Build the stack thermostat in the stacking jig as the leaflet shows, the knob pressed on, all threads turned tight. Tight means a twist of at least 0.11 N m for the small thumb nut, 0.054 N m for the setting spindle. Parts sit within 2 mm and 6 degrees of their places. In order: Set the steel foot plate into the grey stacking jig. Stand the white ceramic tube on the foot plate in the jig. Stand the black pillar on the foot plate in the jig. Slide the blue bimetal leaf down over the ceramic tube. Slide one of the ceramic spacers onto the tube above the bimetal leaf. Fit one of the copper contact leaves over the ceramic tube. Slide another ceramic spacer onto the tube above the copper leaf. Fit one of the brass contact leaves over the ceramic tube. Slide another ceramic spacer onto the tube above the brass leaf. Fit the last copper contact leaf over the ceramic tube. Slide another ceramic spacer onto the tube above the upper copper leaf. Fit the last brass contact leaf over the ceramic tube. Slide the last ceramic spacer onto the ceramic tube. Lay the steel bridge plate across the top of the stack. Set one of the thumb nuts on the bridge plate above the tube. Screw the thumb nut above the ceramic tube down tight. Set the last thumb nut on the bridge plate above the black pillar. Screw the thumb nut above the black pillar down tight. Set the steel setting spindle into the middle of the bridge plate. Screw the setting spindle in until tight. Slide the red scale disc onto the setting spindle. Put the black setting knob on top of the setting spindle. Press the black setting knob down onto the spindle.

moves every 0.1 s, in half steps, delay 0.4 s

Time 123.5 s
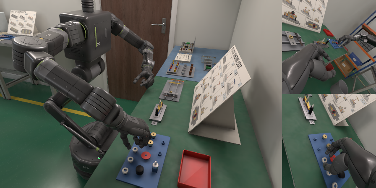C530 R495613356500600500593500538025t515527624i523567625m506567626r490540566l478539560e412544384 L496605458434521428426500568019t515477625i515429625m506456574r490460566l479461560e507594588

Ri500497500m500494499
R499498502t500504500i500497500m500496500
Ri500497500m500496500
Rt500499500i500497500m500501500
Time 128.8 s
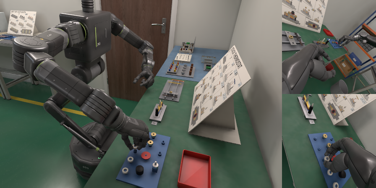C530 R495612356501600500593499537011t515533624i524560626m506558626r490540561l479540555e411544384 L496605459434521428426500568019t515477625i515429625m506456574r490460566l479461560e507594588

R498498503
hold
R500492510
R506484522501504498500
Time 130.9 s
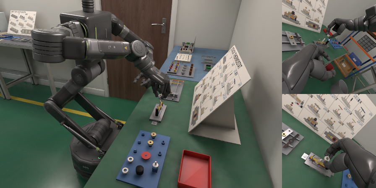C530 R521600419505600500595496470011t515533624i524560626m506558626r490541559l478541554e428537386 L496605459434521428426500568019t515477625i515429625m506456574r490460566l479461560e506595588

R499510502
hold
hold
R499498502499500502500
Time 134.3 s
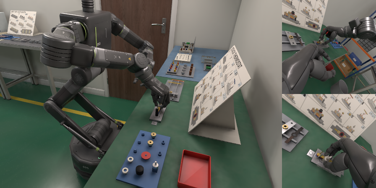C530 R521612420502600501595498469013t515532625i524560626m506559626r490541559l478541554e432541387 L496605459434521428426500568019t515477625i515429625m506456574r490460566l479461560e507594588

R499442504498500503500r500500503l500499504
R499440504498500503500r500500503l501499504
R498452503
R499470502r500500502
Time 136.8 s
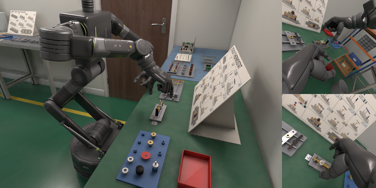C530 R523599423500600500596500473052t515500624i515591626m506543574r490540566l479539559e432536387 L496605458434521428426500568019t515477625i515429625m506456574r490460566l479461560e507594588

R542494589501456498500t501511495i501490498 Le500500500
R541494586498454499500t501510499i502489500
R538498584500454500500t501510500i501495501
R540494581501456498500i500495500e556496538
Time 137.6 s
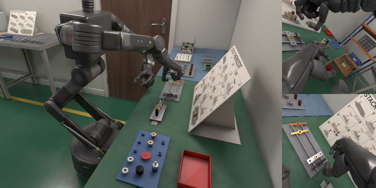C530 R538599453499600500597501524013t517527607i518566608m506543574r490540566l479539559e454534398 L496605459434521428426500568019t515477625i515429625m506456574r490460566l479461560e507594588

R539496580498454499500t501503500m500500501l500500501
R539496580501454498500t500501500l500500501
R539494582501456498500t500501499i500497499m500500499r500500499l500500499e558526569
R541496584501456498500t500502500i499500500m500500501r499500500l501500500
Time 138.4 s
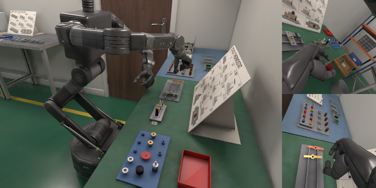C530 R555598485500600500564500576008t517530606i518562607m506543573r490540566l479539559e478541421 L496605459434521428426500568019t515477625i515429625m506456574r490460566l479461560e506594588

R504526515501484498500
R501542506500484500500
R499546502500484500500
R498538499500488500500r500500499
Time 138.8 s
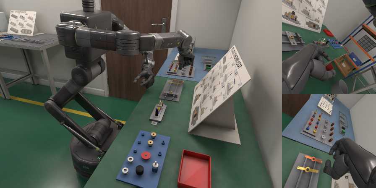C530 R560599495500600500549500587007t517531606i518563608m506543574r490540567l479539560e485546432 L496605459434521428426500568019t515477625i515429625m506456574r490460566l479461560e506594588

R498520499
hold
hold
hold
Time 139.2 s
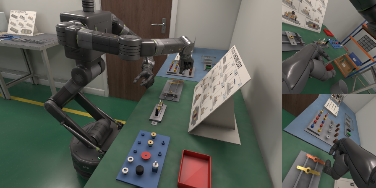C530 R560607496500600500540500592007t517531606i518563608m506543574r490540566l479539560e486552435 L496605459434521428426500568019t515477625i515429625m506456574r490460566l479461560e506594588

hold
hold
R498498499
R497498498
hold
R498498499500498500500
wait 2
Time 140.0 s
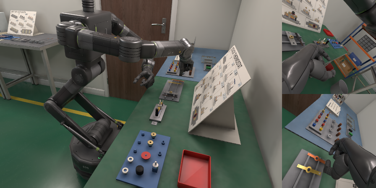C530 R560608496500600500539500592007t517531606i518563608m506543574r490540566l479539560e486553436 L496605459434521428426500568019t515477625i515429625m506456574r490460566l479461560e507594588

R497508500
R497520500e500504503
R497534500
R498538499
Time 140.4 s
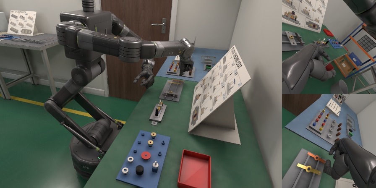C530 R561609496500600500539500592007t517531606i518563608m506543574r490540566l479539560e486553436 L496605459434521428426500568019t515477625i515429625m506456574r490460566l479461560e507594588

R498538499
R498532499
R497522500
R497514500t500502500i500497500
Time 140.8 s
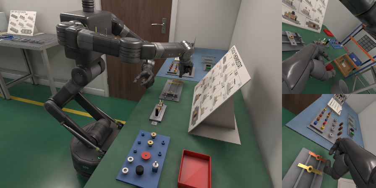C530 R561613496500600500539500592007t517531606i518563608m506543574r490540566l479539560e486555437 L496605459434521428426500568019t515477625i515429625m506456574r490460566l479461560e506594588

R497506500t500505500i500495500
hold
R497500500i501495500
Ri501495500
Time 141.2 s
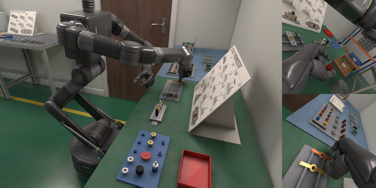C530 R560619496500600500539500592007t517531606i518563608m506543574r490540566l479539560e486559437 L496605459434521428426500568019t515477625i515429625m506456574r490460566l479461560e506594588

Rt500501500i501495500
Rt500498500i500499499
Rt500500499i500499498m500500498r500500498l500500498
R498498499m500500497r500500497
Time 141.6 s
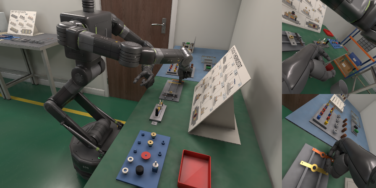C530 R560620496500600500539500592000t517536606i519557608m506543574r490540566l479539560e486559437 L496605459434521428426500568019t515477625i515429625m506456574r490460566l479461560e506594588

Rt500502499i500498500m500500497r500500497l501500497
Rm500500497r500500497
R497492500m500500497r500501498l500501498
R497484500i500498499
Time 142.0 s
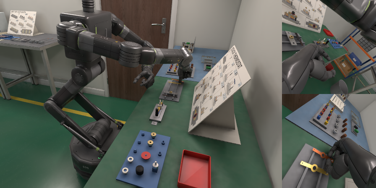C530 R560620496500600500539500592000t517535606i519555607m506543573r490540565l479539559e486559438 L496605459434521428426500568019t515477625i515429625m506456574r490460566l479461560e506594588

R497474500l500501499
R498470499
R498466499
R498468499
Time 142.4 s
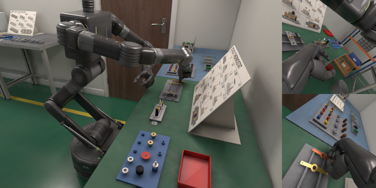C530 R560620496500600500539500592000t517535606i519555608m506543569r490541561l479540556e486558437 L496605459434521428426500568019t515477625i515429625m506456574r490460566l479461560e506594588

R497478500
hold
hold
hold
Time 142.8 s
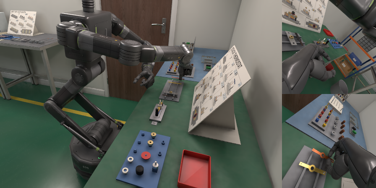C530 R560614496500600500539500592000t517535606i519555608m506543569r490541561l479540555e486556436 L496605459434521428426500568019t515477625i515429625m506456574r490460566l479461560e506594588

R494490488500504500500
R487480473498512499500
R473464446498524499500e468462428
R460456422500538500500e451446403
R450458402500548500500
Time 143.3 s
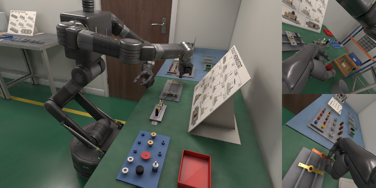C530 R560613496500600500539500592000t517535606i519555608m506543569r490541561l479540555e486555435 L496605459434521428426500568019t515477625i515429625m506456574r490460566l479461560e506594588

R444468396500556500500
R444480396500560500500
R448488401502560501500e426456425
R450494402502560501500e428458439
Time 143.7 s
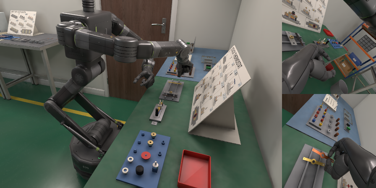C530 R556607487501600499551500586000t517535606i519555608m506543569r490541561l479540555e481549424 L496605459434521428426500568019t515477625i515429625m506456574r490460566l479461560e507593588

R451494403500562500500e430468447 Le501500498
R452494406500562500500e431478452
R450498405499562502500 Le500506500
R451492403499560502500
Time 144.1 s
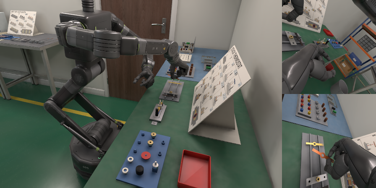C530 R545603464501600499582500557000t517535606i519555608m506543569r490541561l479540555e463537403 L496605459434521428426500568019t515477625i515429625m506456574r490460566l479461560e506594588

R448494398499562502500
R446492394500562500500
R444494390500560500500e426506469
R448496398500550500500e433506476
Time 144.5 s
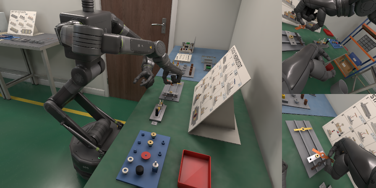C530 R536603446500600499598500520000t517535606i519555608m506543569r490541561l479540555e449535394 L496605459434521428426500568019t515477625i515429625m506456574r490460566l479461560e507594588

R456502411499540502500e440502481
R469510441499524502500e461508489 Le501492498
R481524464497514500500
R491532486
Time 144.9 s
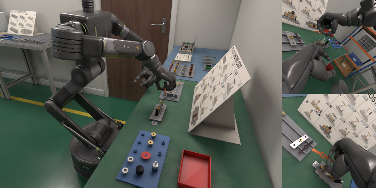C530 R525602425500600499598500480000t517535606i519555608m506543569r490541561l479540555e434536388 L496605459434521428426500568019t515477625i515429625m506456574r490460566l479461560e506595588

R497528498
R499524502
R499520504
hold
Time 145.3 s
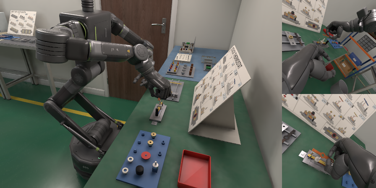C530 R520605414500600499594500465000t517535606i519555608m506543569r490541561l479540555e429538386 L495605459434521428426500568019t515477625i515429625m506456574r490460566l479461560e507594588

R498504503
R499498502
hold
hold
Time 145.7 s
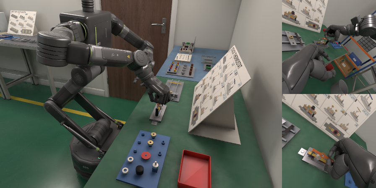C530 R520610414500600499594500465000t517535606i519555608m506543569r490541561l479540555e430540387 L496605459434521428426500568019t515477625i515429625m506456574r490460566l479461560e507594588

hold
hold
R499496504
hold
R499496504
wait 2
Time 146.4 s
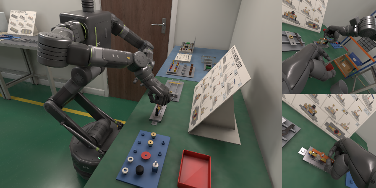C530 R520610414500600499594500465000t517535606i519555608m506543569r490541561l479540555e430540386 L496605459434521428426500568019t515477625i515429625m506456574r490460566l479461560e507594588

R499498504490502503500
R499498504481502506500
R500498507475502507500
R501500506477502508500
R499500504485500504500
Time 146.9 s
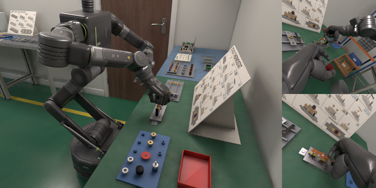C530 R520610414499600497594500465000t517535606i519555608m506543569r490541561l479540555e430540387 L496605458434521428426500568019t515477625i515429625m506456574r490460566l479461560e507594588

R499502502
hold
R498500499
R498498499
